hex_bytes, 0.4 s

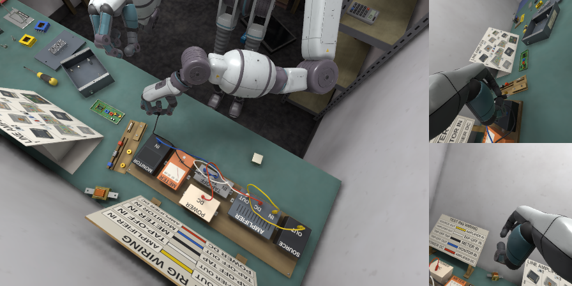R -211 416 363, 4 73 -68, -36 -63 -69, 5, tips 24 40 133, 26 77 135, 9 54 93. L -189 699 350, -13 93 -35, 98 17 8, 0, tips 25 -44 133, 27 -70 136, 9 -56 78. Base. Camera 1650, 2 94 33, 100 -3 0

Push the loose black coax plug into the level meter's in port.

800800800800800800F4F8008008008008008008008008005C29E07C3832569A89FEB8008008008007F2803800800800800800800
